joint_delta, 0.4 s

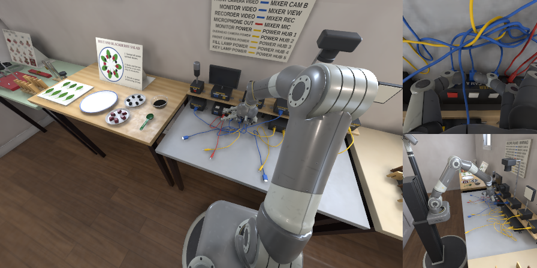R joints -1 31 10 99 -19 45 -84, 672 101 48, 21 4 -98, 4 100 5, 14, tips 0 -20 158, 30 124 157, 0 18 160, -30 125 157. Torso joints 659. Base. Head 16 52. Camera 13 178 701, 59 17 -79, 28 -96 0

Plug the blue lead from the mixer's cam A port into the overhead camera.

R486504498502497492518501t500500501i500501500m500500500r500500500 B500500500 E500500
